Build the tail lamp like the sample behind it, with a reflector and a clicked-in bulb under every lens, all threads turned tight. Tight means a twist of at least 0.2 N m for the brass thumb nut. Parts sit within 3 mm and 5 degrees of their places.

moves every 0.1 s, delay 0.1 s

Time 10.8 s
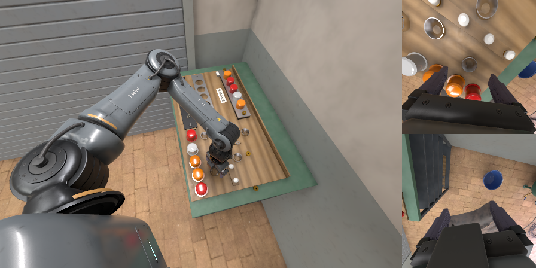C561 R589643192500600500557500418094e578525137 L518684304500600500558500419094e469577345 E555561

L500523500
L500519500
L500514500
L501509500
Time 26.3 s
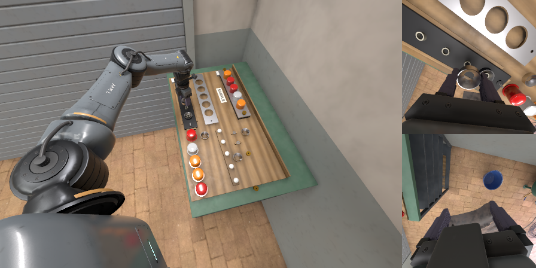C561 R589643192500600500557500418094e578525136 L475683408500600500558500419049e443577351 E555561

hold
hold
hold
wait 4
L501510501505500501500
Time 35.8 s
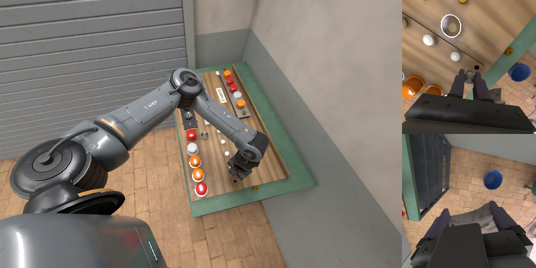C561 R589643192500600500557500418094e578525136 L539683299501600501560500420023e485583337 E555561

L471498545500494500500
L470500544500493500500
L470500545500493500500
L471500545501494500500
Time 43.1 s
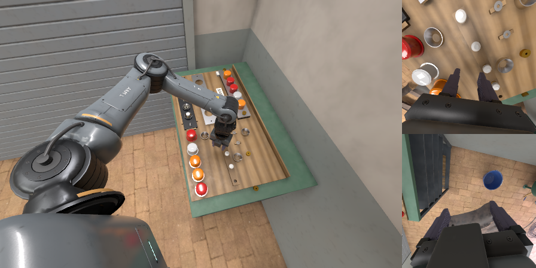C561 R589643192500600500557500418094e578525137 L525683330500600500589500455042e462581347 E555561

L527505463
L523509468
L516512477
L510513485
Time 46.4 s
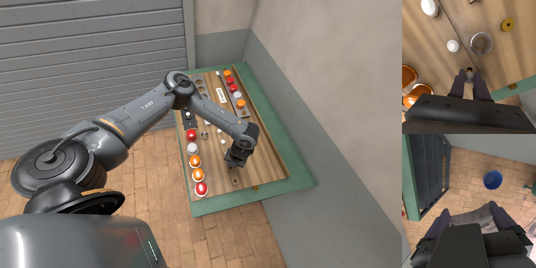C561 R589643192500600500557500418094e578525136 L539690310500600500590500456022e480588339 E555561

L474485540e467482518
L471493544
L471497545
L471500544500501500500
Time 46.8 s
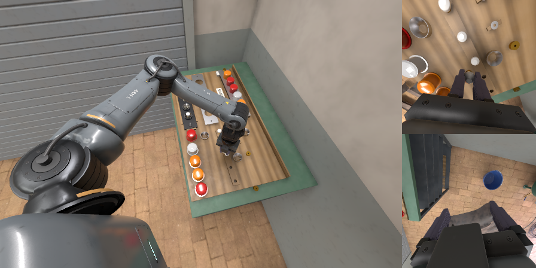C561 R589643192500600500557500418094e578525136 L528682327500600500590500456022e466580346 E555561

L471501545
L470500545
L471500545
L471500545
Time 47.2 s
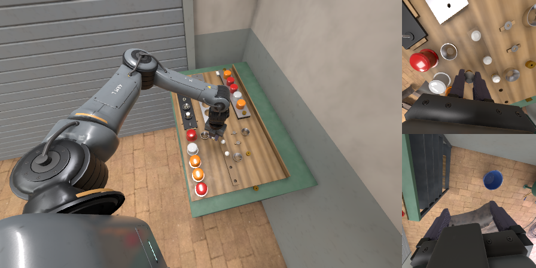C561 R589643192500600500557500418094e578525136 L515681347500600500589500455022e450578350 E555561

L471500545e479493502
L471500545
L471500545
L470500544
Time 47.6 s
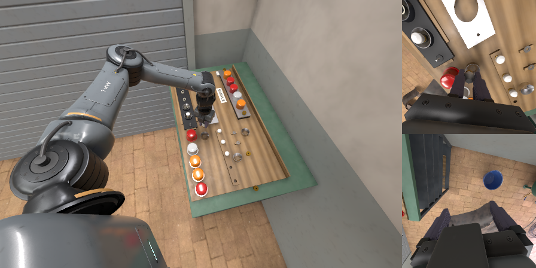C561 R589643192500600500557500418094e578525136 L502682367500600500589500455022e440576351 E555561

L470500545
L471500545
L472500544
L473500542
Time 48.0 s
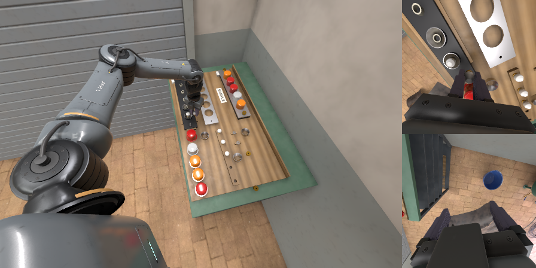C561 R589643192500600500557500418094e578525136 L489682387500600500589500455022e436576351 E555561

L476500538501501500500
L481500530
L486500522
L491500514
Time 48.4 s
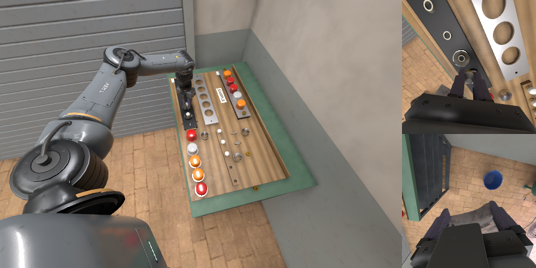C561 R589643192500600500557500418094e578525136 L478682404500600500589500454022e439578351 E555561

L495500509
L497500505
L498500503
hold
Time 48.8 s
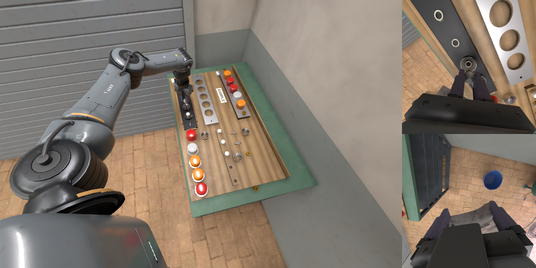C561 R589643192500600500557500418094e578525136 L475682408500600500589500454022e441579350 E555561

hold
hold
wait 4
L500510501
L501520502
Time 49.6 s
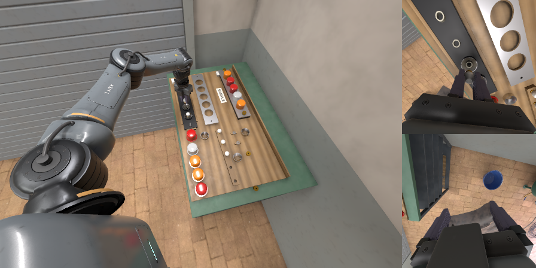C561 R589643192500600500557500418094e578525136 L475682409500600501589500454022e442579350 E555561

L501520501
L500515500500500500500
L500511501
L500509500
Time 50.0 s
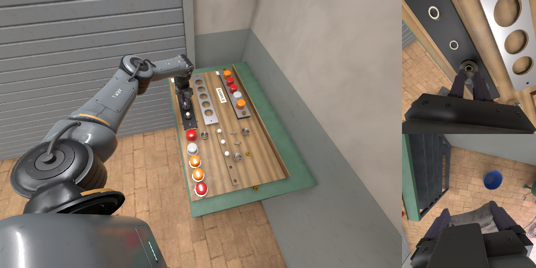C561 R589643192500600500557500418094e578525137 L475689409500600500589500454022e447584349 E555561

L501507500
L499507500
L500508500
L501510500
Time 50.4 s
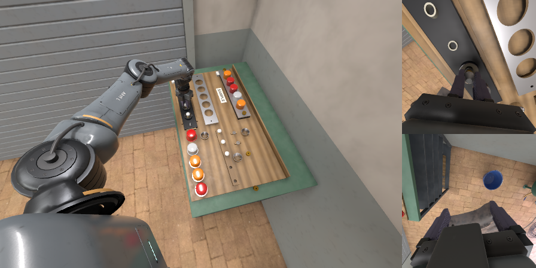C561 R589643192500600500557500418094e578525137 L475693409500600500589500455022e449587348 E555561

L500512500
L500512500
hold
hold
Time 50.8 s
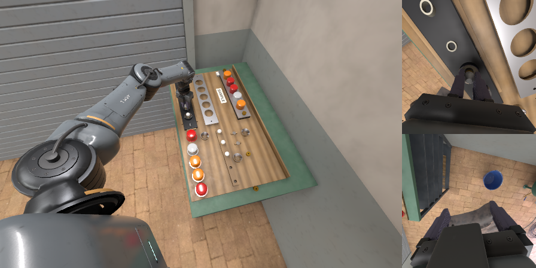C561 R589644192500600500557500418094e578525136 L475695409500600499589500455022e452590347 E555561

L499504500
L499498500
L500497500
hold
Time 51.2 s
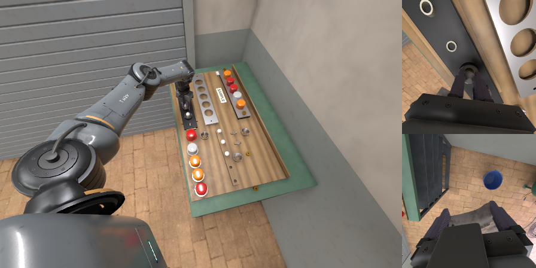C561 R589643192500600500557500418094e578525136 L475695409500600500589500455022e450589348 E555561

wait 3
L500498500
L500499500500500500510
hold
hold
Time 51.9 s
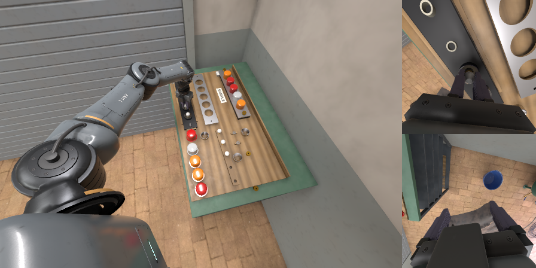C561 R589643192500600500557500418094e578525136 L475695409500600500589500454022e450589348 E555561

hold
L500500501
hold
L500498499
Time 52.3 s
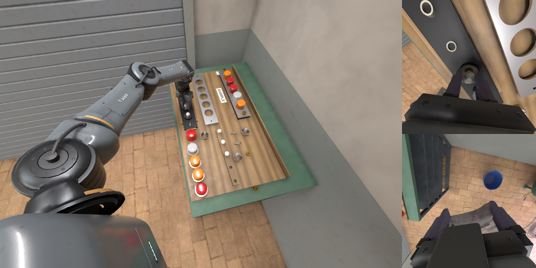C561 R589643192500600500557500418094e578525136 L475695409500600500589500455032e450589348 E555561

L500484498
L500471495500500500540
L503473479500500500540
L508481461500500500540
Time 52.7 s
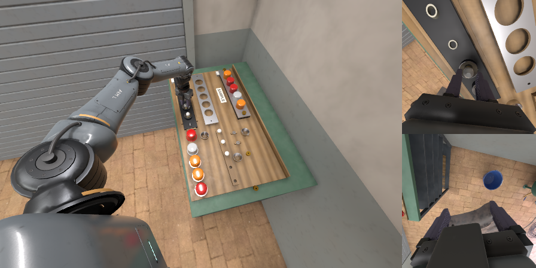C561 R589643192500600500557500418094e578525137 L475688408500600500589500454032e444583350 E555561

L510490450499500500540
L511497446499500500527
L511501445
L511501445
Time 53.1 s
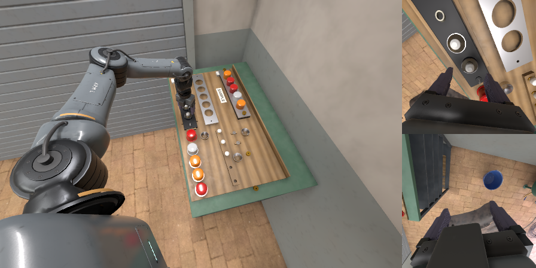C561 R589643192500600500557500418094e578525136 L479683388500600501589500455078e428577350 E555561

L510500445
L510501446
L510501446
L511500445499499500500
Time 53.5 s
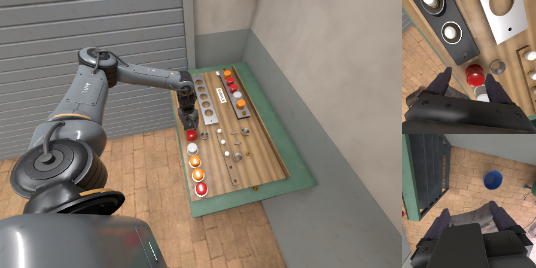C561 R589643192500600500557500418094e578525136 L484683364500600501589500455078e422577349 E555561

L511500445e509500502
L510501446
L510500447500500500500
L510500446
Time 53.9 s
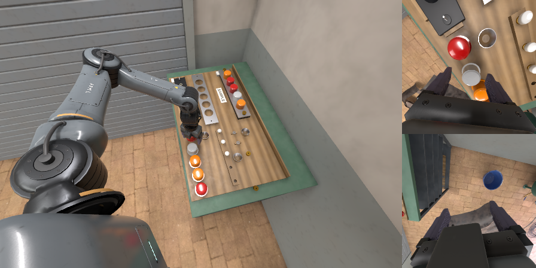C561 R589643192500600500557500418094e578525137 L489683340500600500590500456078e425578349 E555561

L511500446
L510501447e535507501
L509503451
L508505456
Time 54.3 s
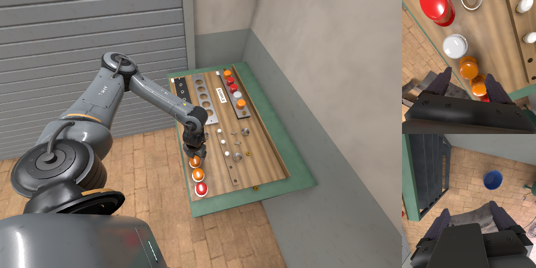C561 R589643192500600500557500418094e578525137 L493683316500600500590500456078e437581350 E555561

L506508466
L505510477
L502510487
L501507494
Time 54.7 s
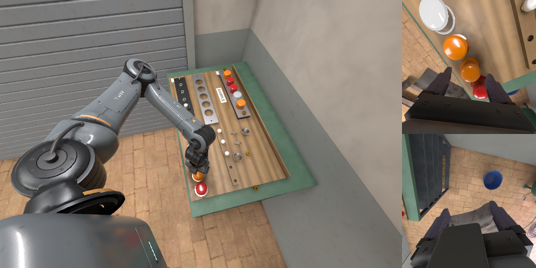C561 R589643192500600500557500418094e578525137 L496686300500600500590500456078e449587348 E555561

L500504499
hold
hold
hold
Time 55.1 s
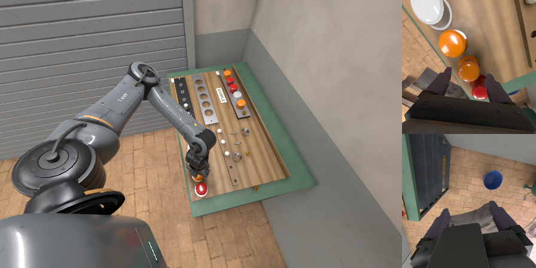C561 R589643192500600500557500418094e578525136 L496688299500600500590500456078e451588348 E555561

hold
L500508500
L500517501
L500521500
L499521500
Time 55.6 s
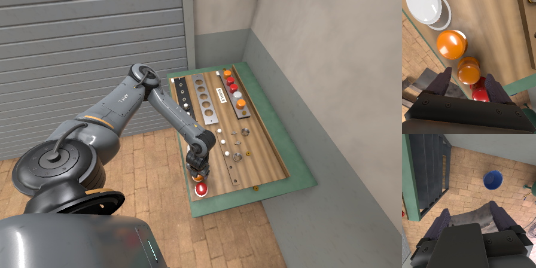C561 R589643192500600500557500418094e578525136 L496692299500600500590500456078e451590347 E555561

L500517500
L500511500
L500506500
L500502500
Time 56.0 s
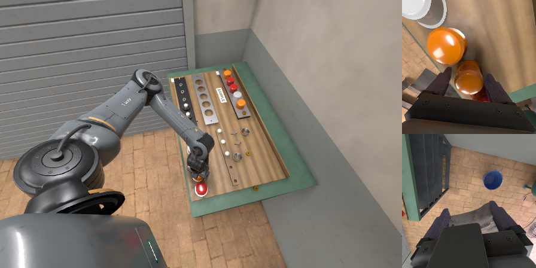C561 R589643192500600500557500418094e578525136 L496700299500600500590500455078e451594346 E555561

hold
L500499500500500500472
L500500500e502497501
hold
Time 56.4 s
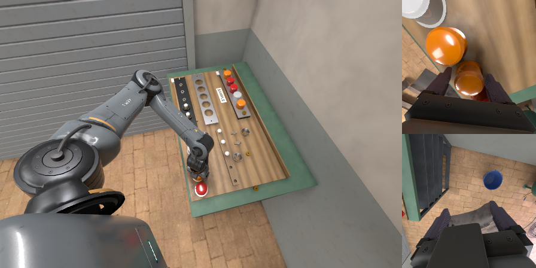C561 R589643192500600500557500418094e578525136 L496700299500600500590500455078e451594346 E555561

hold
hold
hold
hold
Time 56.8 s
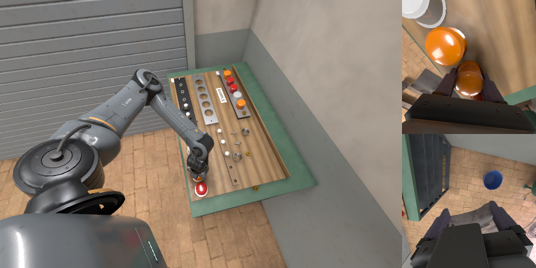C561 R589643192500600500557500418094e578525136 L496700299500600500590500455056e452594346 E555561

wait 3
L500484500
L500467501
L500456504
L499454509500499500500
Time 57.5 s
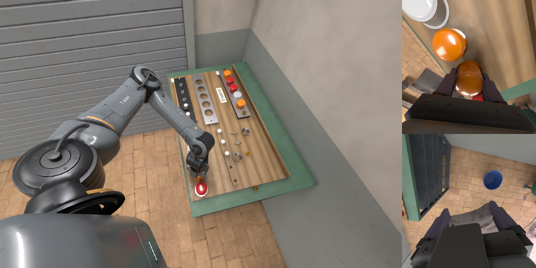C561 R589643192500600500557500418094e578525136 L496693299500600500590500455055e451590347 E555561

L495469527500495500500
L491488545500491501500
L490497553500490501500e462484503
L491500554500490500500
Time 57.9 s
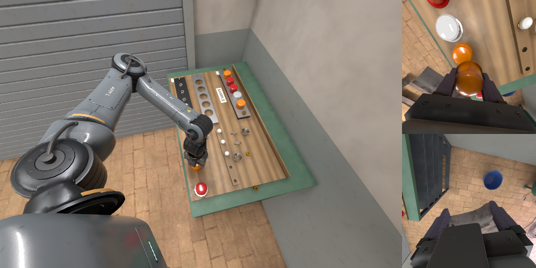C561 R589643192500600500557500418094e578525136 L494679311500600500593500462055e440581350 E555561

L491500554500490500500
L490500554500490500500
L491500554501490500500
L491500554501490500500
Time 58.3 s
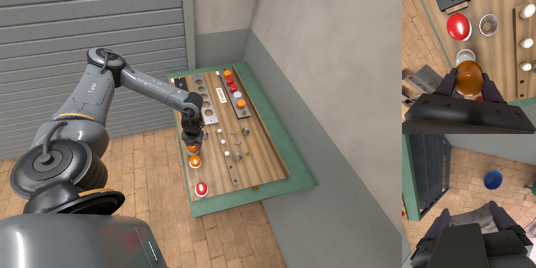C561 R589643192500600500557500418094e578525136 L490679334500600499597500477055e426577350 E555561

L491500554501490499500
L490500554500490500500
L490500553500490500500e502496501
L491499553501490500500
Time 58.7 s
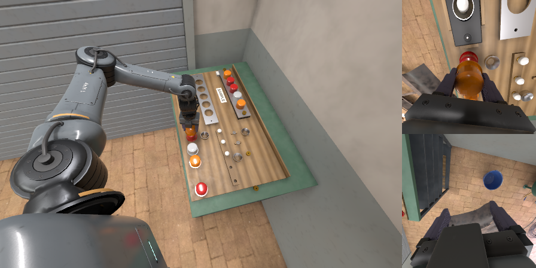C561 R589643192500600500557500418094e578525136 L485680359500600499600500492055e421576349 E555561

L491499550501491500500
L492500545500492500500
L494500536501493500500
L496500527501495500500
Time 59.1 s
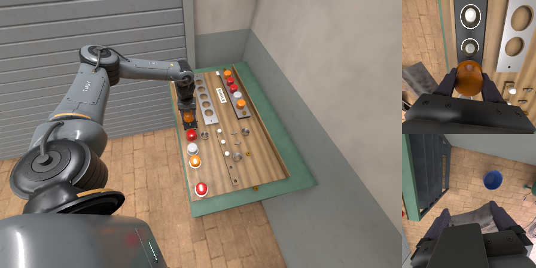C561 R589643192500600500557500418094e578525136 L481679381500600499600500506055e425575349 E555561

L497500518500497500500
L498500511500498500500
L499500506
L499501503
